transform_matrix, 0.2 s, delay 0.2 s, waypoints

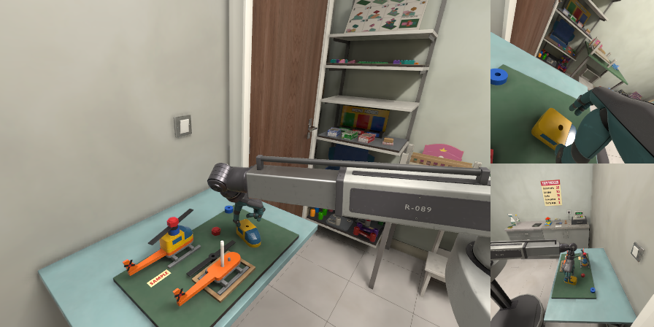R 693 -72 89, 0 -1 -100, -50 -87 0, 64, tips 15 8 122, 23 87 123, 6 87 123, -9 32 79, -18 32 70. Base. Camera 351 610 613, 43 -82 -37, -88 -47 2
matrix: 0.869 -0.495 0.002 0.693 -0.495 -0.869 -0.006 -0.072 0.005 0.004 -1.000 0.089; gripper: 0.064; thumb: 0.015 0.008 0.122; index: 0.023 0.087 0.123; middle: 0.006 0.087 0.123; ring: -0.009 0.032 0.079; little: -0.018 0.032 0.070
base: 0.000 0.000 0.000

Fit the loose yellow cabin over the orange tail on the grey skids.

matrix: 0.869 -0.495 0.004 0.694 -0.495 -0.869 -0.007 -0.074 0.007 0.004 -1.000 0.065; middle: 0.006 0.088 0.123; ring: -0.009 0.031 0.077; little: -0.018 0.032 0.071
base: -0.001 0.000 0.000
